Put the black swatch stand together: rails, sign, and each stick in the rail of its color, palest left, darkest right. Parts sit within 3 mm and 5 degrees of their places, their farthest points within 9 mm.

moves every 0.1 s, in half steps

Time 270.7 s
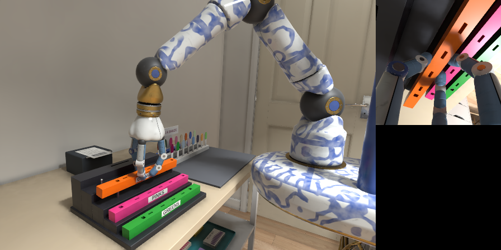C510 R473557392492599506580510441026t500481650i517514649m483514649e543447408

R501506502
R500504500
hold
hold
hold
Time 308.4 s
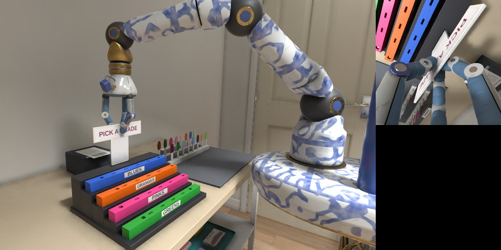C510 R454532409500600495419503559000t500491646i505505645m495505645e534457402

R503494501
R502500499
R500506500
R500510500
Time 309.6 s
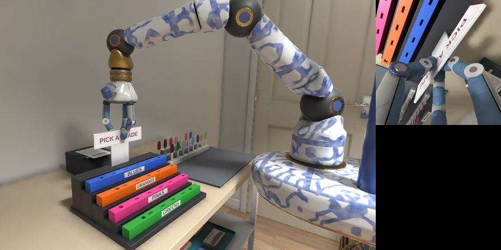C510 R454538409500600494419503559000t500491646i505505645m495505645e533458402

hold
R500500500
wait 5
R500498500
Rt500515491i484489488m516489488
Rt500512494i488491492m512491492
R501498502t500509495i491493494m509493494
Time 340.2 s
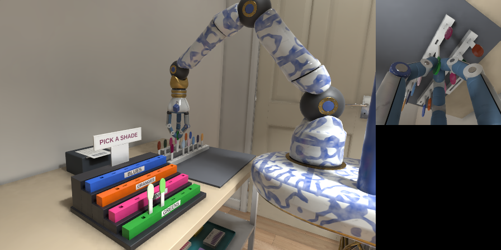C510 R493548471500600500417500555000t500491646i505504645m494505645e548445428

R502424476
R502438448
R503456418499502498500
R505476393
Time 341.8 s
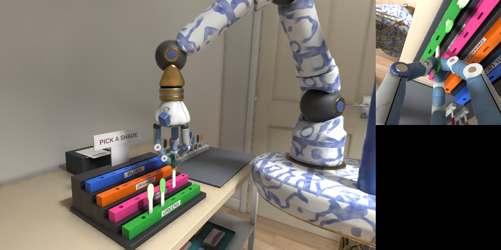C510 R492549386504600498420504560000t500491646i505504645m494505644e557439396

R501530485
R499516498
hold
Rt499519488i484484486
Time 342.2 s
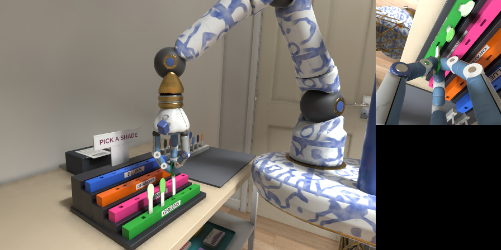C510 R492552385504600497420505560000t500491646i505504645m494505644e555441395

R501500502
hold
R500504500
R499508498
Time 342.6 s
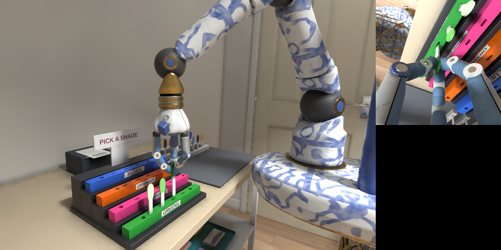C510 R492552385504600497420505560000t500491646i505504645m494505644e555441395

R499510498
R499510498
R500512500
R500512500t499520488i485483486
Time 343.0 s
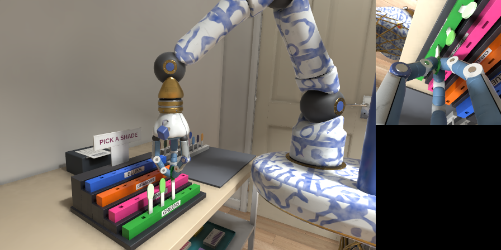C510 R492555384504600497420505560000t500491646i505504645m494505644e554442395

R500512500
R501510502501502502500
R503510501500504504500
R504510500500506506500t499520488
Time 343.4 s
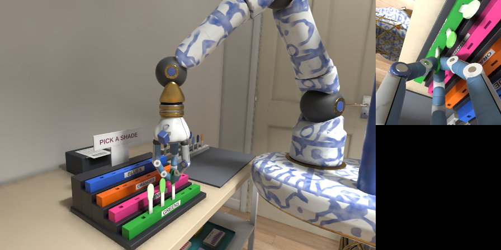C510 R492557384502600497421504561000t500491646i506504645m495505644e553442394

R504510499t499520488
R502510499t499520488
Rt499520488
Rt499520488
Rt499520488
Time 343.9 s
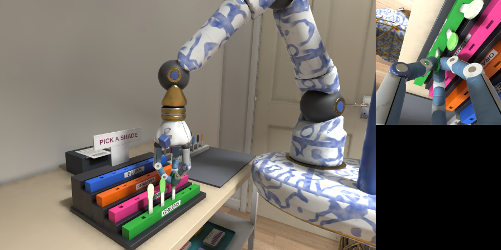C510 R493559384501600498422502562000t500491646i506504645m495505644e553442394

Rt499520488i485483487
Rt499520488
Rt499520488
Rt499520488i486482487
Rt498520488
Rt499513492i489490492m512491491
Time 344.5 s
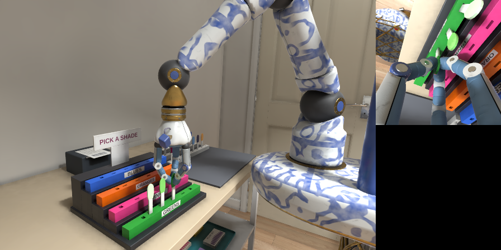C510 R493559384501600498422502562000t500491646i506503646m495505644e553442394

R500498500t500503498i497497498m503498498
Rt500499500i500501500m499500500
Rt500499500i501501500m499501500
Rt500499500i502501500m498501500
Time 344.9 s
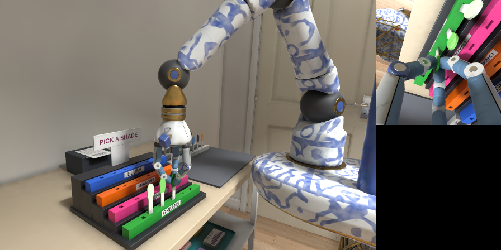C510 R493559384501600498422502562004t500488647i507505646m493506645e553442394

Rt500498499
R500496500t500494499i507504500m493503500
R500484500t500487499i513507500m487506501
R501468502t500488501i513507501m486506502
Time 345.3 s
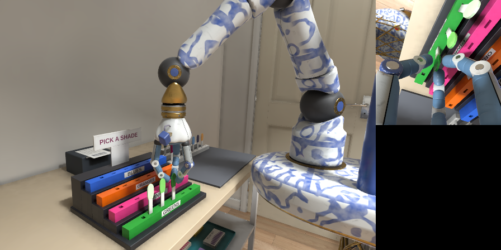C510 R493556384501600498422502562022t500479646i515509646m485510645e554442394

R500454504t500492501
R497450514
R493456539500498500500i502501500
R488466571
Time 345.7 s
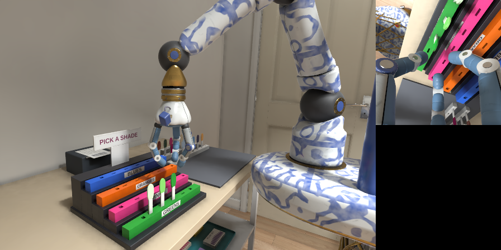C510 R492547390501600497421502562035t500474647i522513647m478512646e558438397

R481476601500498500500
R477484620503498501500
R478490628503496501500
R479492630
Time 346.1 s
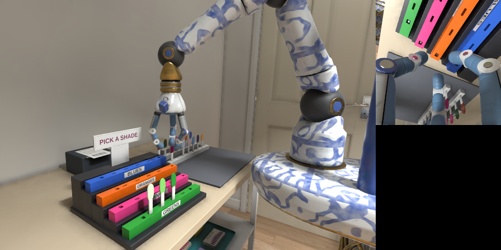C510 R489544415500600498420502560035t500474647i522513647m478513646e557438405

R477496631502496499500
R476498629503496501500
R478498628
R478498628503498501500
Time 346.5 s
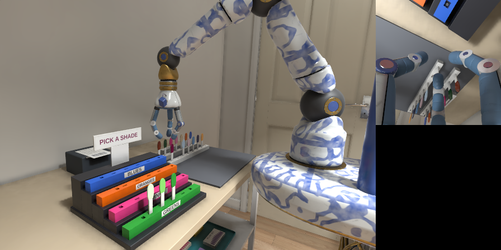C510 R485543443501600498419501558035t500474647i522513647m478513646e552441415

R476502629503496501500
R476506629503496501500
R479510626503498501500
R481516614503498501500
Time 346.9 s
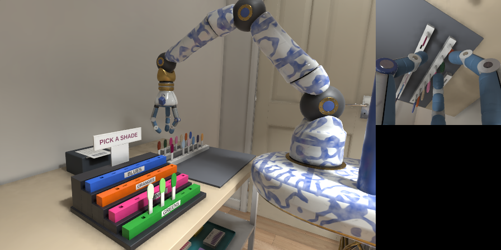C510 R481545470501600499417501556035t500474647i522513647m478513646e544448427

R483524590
R488530560503498501500
R494532530
R499526509
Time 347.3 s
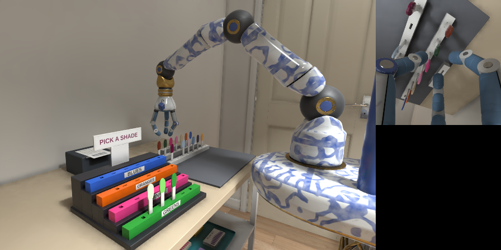C510 R480551481501600500417501555035t500474647i522513647m478513646e539455435

R500514500501500502500
hold
hold
R501514497t500502500i499499500m501500500
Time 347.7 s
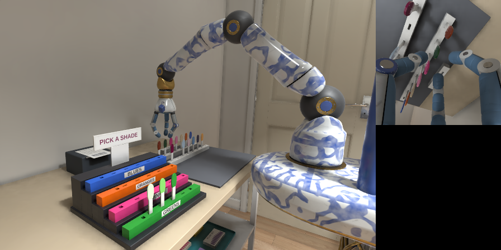C510 R480552481500600500417500555035t500474647i522513647m478513646e539456435

R500528496t500506500i496497500m504498500
R499536496e486514497
R497534499t500506500i495498500m504498500
R500526500t500506500i495498500m504498500
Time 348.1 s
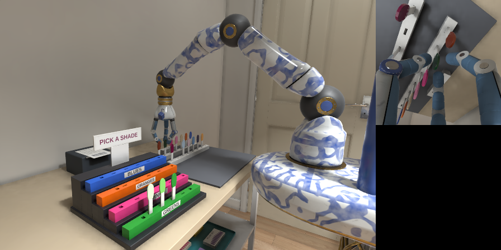C510 R479560480500600500417500555024t500481647i518510647m482511647e536458435

R500516500t500506500i495498500m504498500
R502506499t500506500i495497500m504497500
Rt500506500i495497500m504497500
R500500500t500506500i495497500m504497500
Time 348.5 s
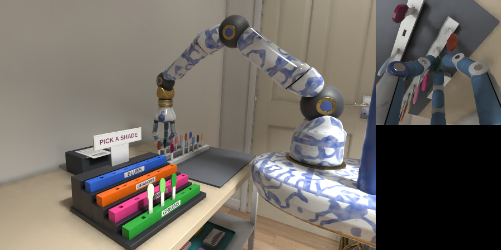C510 R480561480500600500417500555012t500489647i512507647m486508647e536459436

Rt500506500i495497500m505498500
Rt500506500i495497500m505498500
Rt500504497i495496497m505497497
Rt500511493i487491490m513491491
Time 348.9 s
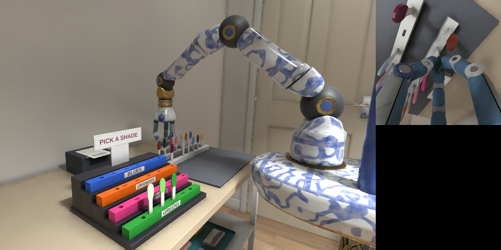C510 R479561480500600500417500555005t500491647i508506647m490507647e536459436

R500498500t500517488i479486483m521486484
R500486500t500520487i481486484m519486485
R500470500t500519488i483486487m516487488
R502448499t500518489i484486487m515487488
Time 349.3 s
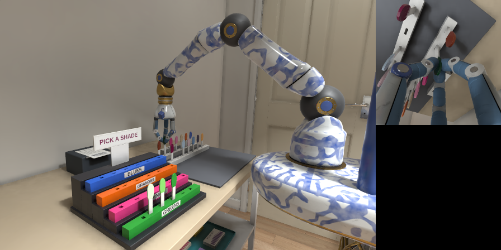C510 R479557480500600500417500555000t500493646i505506644m494506644e537458435

R502430495
R507420478
R511422455
R519438426499500498500i485485487m514486488
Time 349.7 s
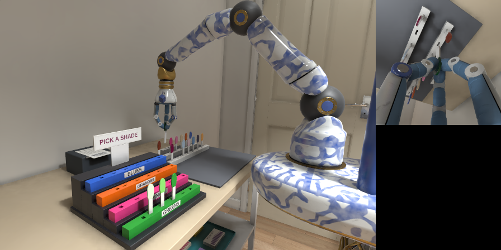C510 R481541474499600500417499555000t500492646i505506644m494506644e543450431

R525454403499502496500
R530472386i482487486m517488487
R532486381497502497500
R531496379497502497500
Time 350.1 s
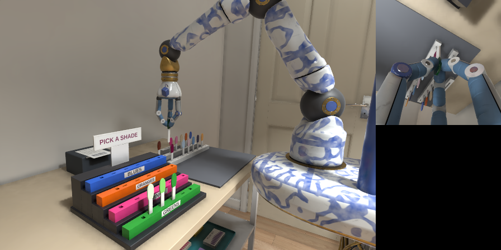C510 R486536450501600499418501557000t500493646i505506644m494506644e552441420

R531502379499504496500
R530506377
R533510378497502497500
R531514379497502497500
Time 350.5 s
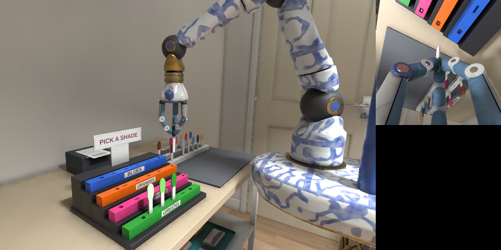C510 R492537424502600499419503558000t500493646i505506644m494506644e560436411

R530518382497504497500
R530524382
R530532388497502499500
R524540410497502499500
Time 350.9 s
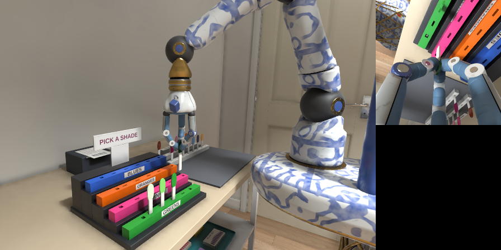C510 R497543399503600498420504560000t500493646i505506644m494506644e563435404

R516546436e486512469
R510544464
R503534486
R501518497
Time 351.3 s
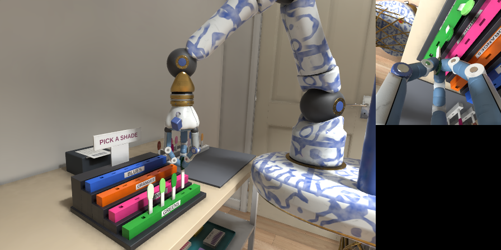C510 R498552393503600498420504560000t500493646i505506644m494506644e560437400

hold
hold
hold
hold
R500504500
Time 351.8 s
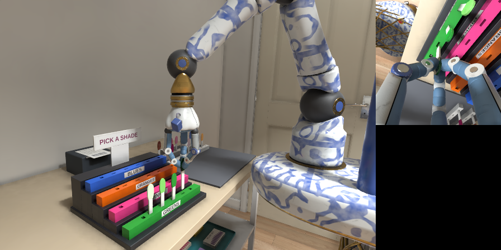C510 R499552393503600497420504560000t500493646i505506644m494506644e560437400

R501508497
R501510497
R501510497
R502512499
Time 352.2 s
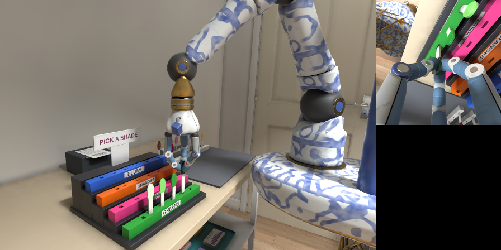C510 R499554392503600497420504560000t500493646i505506644m494506644e559438399

R500512500
R500510500
R500510500
R500512500
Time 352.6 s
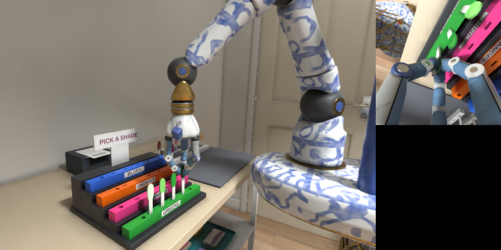C510 R499557392503600497420504560000t500493646i505506644m494506644e557439399

R501512502499500503500
R503510501
R502510499
R500508500501498502500
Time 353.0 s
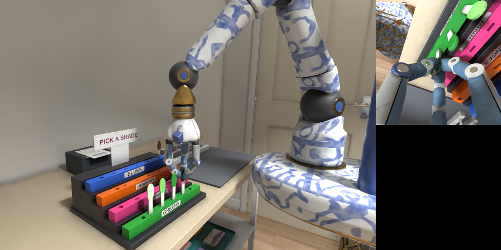C510 R499559392502600497420504560000t500493646i505506644m494506644e556439399

hold
R500500500500500500500
hold
R500500500
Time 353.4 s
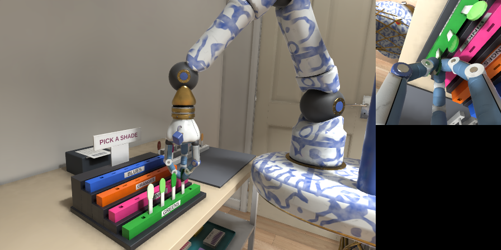C510 R499559392502600497420503560000t500493646i505506644m494506644e556439398

hold
hold
hold
hold
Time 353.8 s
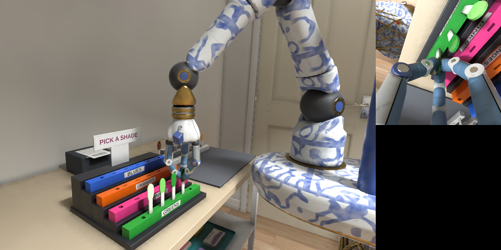C510 R499559392502600497420503560000t500493646i505506644m494506644e556439399

R500498500t500514492i487489489m513490490
Rt500505498i495496497m505496497
Rt500499500i501500500m499500500
Rt500499500i501501500m499501500
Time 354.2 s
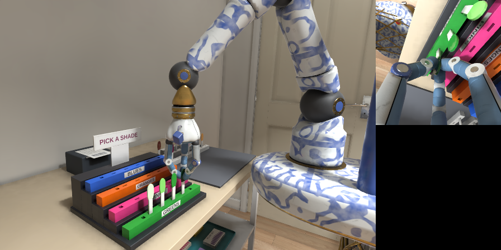C510 R499559392502600497420503560003t500490647i506507645m493507645e556439399

Rt500499499i501501500m498501500
R500498500t500499499i502501500
R500486500t500493499i505502500m495502500
R501472502t500485500i513505501m488505501
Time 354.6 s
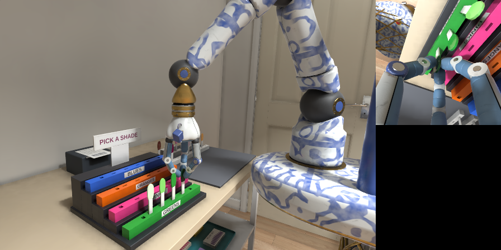C510 R499557392502600497420503560010t500486646i509508645m490508644e557439399

R501458504t500485500i514505501m486506501
R501450508t500491501m490504502
R500454534i506502501
R501464566
